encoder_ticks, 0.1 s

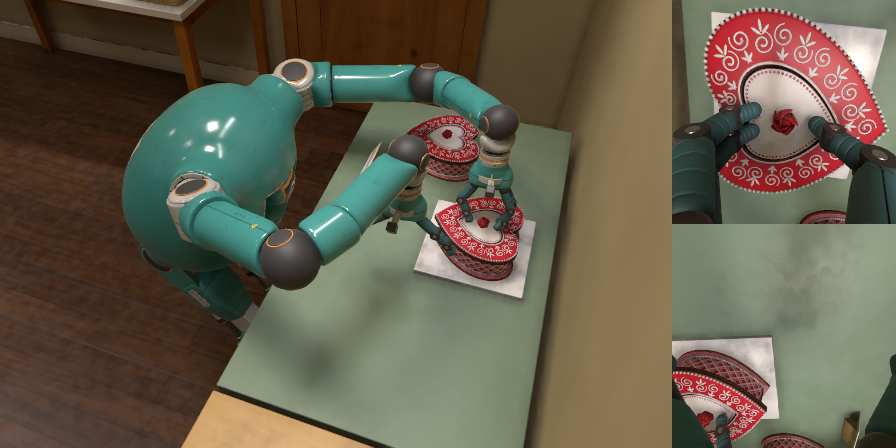R joints 137 62 -82 107 -68 91 74, 470 -96 935, 0 -1 -100, -100 -2 0, 126, tips 0 -102 126, 12 102 129, -12 102 129. L joints 116 47 -57 75 -90 96 -122, 616 67 900, 7 -18 -98, -100 -7 -5, 46, tips 0 32 145, 12 -29 147, -12 -32 146. Torso joints 328. Base. Camera 646 -878 1838, -26 64 -73, 93 36 -2
3609,2750,1114,3261,1271,3089,2886,126,0,-102,126,12,102,129,-12,102,129,3367,2577,1394,2902,1027,3143,664,46,0,32,145,12,-29,147,-12,-32,146,328,0,0,2048

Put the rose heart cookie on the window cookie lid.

3610,2750,1114,3260,1271,3089,2886,126,0,-102,126,12,103,129,-12,102,129,3363,2578,1392,2909,1025,3139,666,52,0,40,146,12,-29,147,-12,-29,146,328,0,0,2048
